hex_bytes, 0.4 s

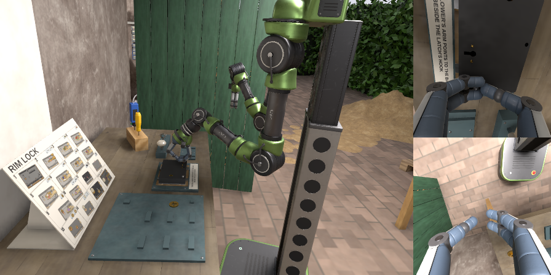R 198 434 1656, 0 100 0, -19 0 -98, 16, tips 0 -17 146, 12 16 147, -12 16 146. L -97 574 1137, -13 99 -1, -99 -13 -4, 0, tips 0 6 128, 12 -5 130, -12 -5 130. Base. Camera 616, 2 37 93, 100 -6 0

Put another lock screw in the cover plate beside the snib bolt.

800800800800800800E07800800800800800800800800800801800817800800800FFF800800800800800800800800800800800800
